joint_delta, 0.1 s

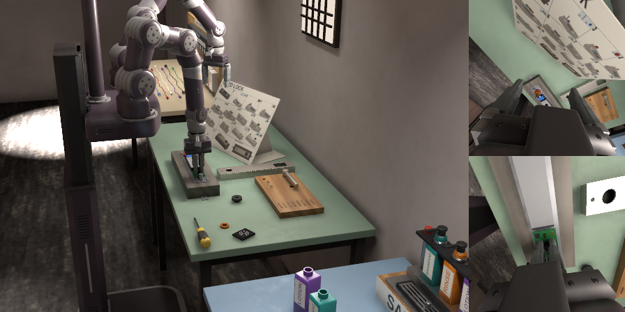R joints -32 16 80 79 0 5 -59, 284 -51 74, 1 1 -100, 100 1 1, 12. L joints 15 28 2 109 0 41 32, 434 289 314, -1 -1 -100, 73 -68 0, 94. Torso joints 858. Base. Camera -86 -2019 938, 23 90 -38, 97 -25 0

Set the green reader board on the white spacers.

R498501499499499502502515 B500500500
